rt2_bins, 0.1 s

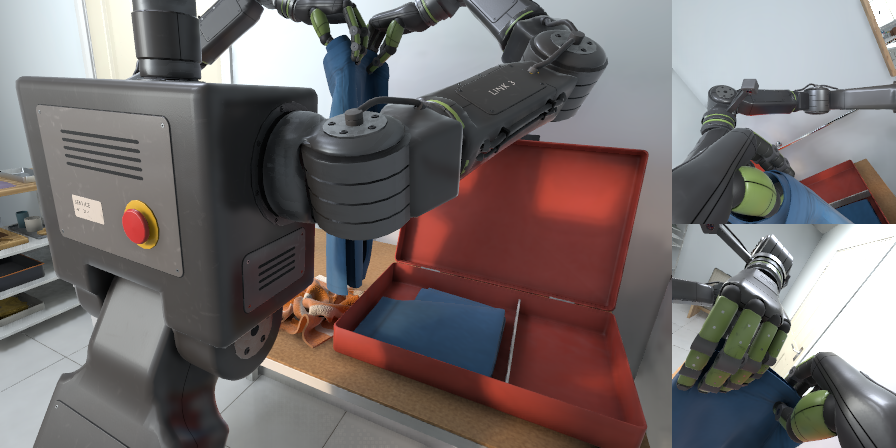R 492 -23 543, -5 36 -93, 21 92 35, 0, tips 17 46 121, 22 62 126, 4 58 125, -12 54 122, -27 56 109. L 388 -25 555, -4 -45 -89, -16 88 -44, 0, tips 14 -47 121, 21 -59 126, 4 -57 125, -13 -52 122, -27 -54 109. Base. Camera -284 -370 501, 84 44 -33, 48 -88 4

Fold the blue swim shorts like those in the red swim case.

0 132 122 128 124 132 127 255 128 128 128 128 128 128 128 128 128 128 128 128 128 128 128 132 122 129 132 132 128 255 128 128 128 128 128 128 128 128 128 128 128 128 128 128 128 128 128 128
